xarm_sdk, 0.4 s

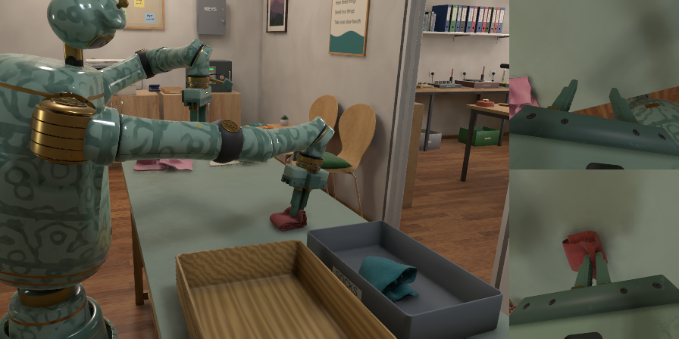R 621 -68 36, -21 -1 -98, 96 17 -21, 8. L 420 206 211, 1 1 -100, -50 -87 -1, 60. Base. Camera 162 -1093 469, 30 91 -28, 95 -31 2
right.set_servo_cartesian([621.3, -68.1, 36.1, -168.0, -1.7, 99.5])
right.set_gripper_position(63)
left.set_servo_cartesian([419.7, 205.5, 211.4, -179.6, -0.1, -29.7])
left.set_gripper_position(460)
base.move(0.0, 0.0, 0.0)

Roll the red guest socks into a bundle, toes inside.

right.set_servo_cartesian([622.3, -69.4, 34.9, -168.2, -1.4, 99.7])
right.set_gripper_position(37)
left.set_servo_cartesian([419.6, 205.5, 211.4, -179.6, -0.1, -29.7])
base.move(0.0, -0.1, 0.0)
